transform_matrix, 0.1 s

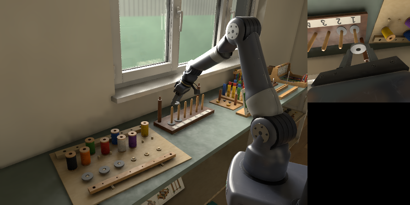R 516 -316 178, 43 -6 -90, 16 99 1, 43. Base. Camera 160 793 649, 37 -85 -38, -91 -40 1
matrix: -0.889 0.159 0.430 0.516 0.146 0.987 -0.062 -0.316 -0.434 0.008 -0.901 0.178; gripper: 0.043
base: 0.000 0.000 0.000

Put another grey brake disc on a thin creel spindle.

matrix: -0.868 0.269 0.416 0.504 0.243 0.963 -0.117 -0.370 -0.432 -0.001 -0.902 0.182; gripper: 0.034
